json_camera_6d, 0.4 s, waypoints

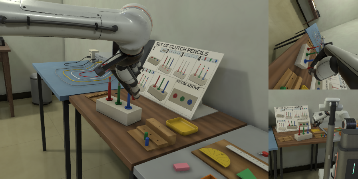R -3 9 742, 34 73 59, -53 -37 76, 0, tips 22 53 176, 23 79 178, 10 64 89, -14 60 79, -31 59 72. Camera 388, 6 -95 -32
{"arm": {"position": [-0.003, 0.009, 0.742], "rotation": [-0.778, 0.573, -0.258, -0.527, -0.373, 0.763], "gripper": 0.000, "thumb": [0.022, 0.053, 0.176], "index": [0.023, 0.079, 0.178], "middle": [0.010, 0.064, 0.089], "ring": [-0.014, 0.060, 0.079], "little": [-0.031, 0.059, 0.072]}}

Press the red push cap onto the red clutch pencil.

{"arm": {"position": [-0.033, -0.065, 0.774], "rotation": [-0.783, 0.567, -0.254, -0.521, -0.377, 0.766], "gripper": 0.000, "thumb": [0.023, 0.072, 0.170], "index": [0.026, 0.061, 0.171], "middle": [0.009, 0.063, 0.089], "ring": [-0.015, 0.060, 0.080], "little": [-0.031, 0.059, 0.072]}}
